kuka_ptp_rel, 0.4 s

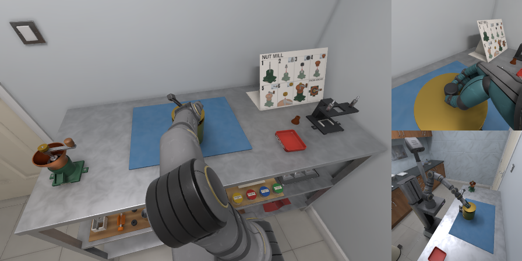R joints -84 30 -83 116 3 11 91, 566 45 182, 61 31 -73, 45 -89 0, 20, tips 13 23 104, 18 57 105, 4 55 104. Torso joints 515. Base. Head -13 46. Camera 18 141 648, 67 -16 -73, -23 -97 0

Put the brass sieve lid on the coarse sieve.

PTP_REL {A1 0.43, A2 0.29, A3 0.56, A4 0.48, A5 0.22, A6 -0.73, A7 0.10}
GRIP(5.8)
